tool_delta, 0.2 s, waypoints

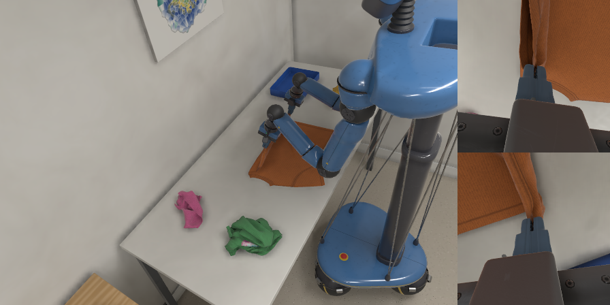R 155 1210 1580, -22 97 14, -80 -26 54, 2. L -4 1143 1254, -26 95 17, 79 31 -53, 2. Base. Camera 2086, -11 68 73, 99 16 0

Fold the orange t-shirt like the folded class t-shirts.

R500484507500500500498 L500535513500500500498 B500500500
